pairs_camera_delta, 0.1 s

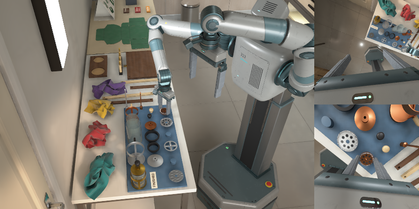R 44 32 1962, 1 74 67, -67 -49 55, 57. L 176 -76 1175, 1 74 67, -57 -54 61, 128. Base. Camera 1377, -1 -74 -67

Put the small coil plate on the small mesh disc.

R: position x=+0 y=+1 z=-1 grip=+12 | L: position x=+0 y=+0 z=+0 rotation rx=+0.0 ry=-0.1 rz=+0.0 | base forward=+0 left=+0 turn_left=+0.0
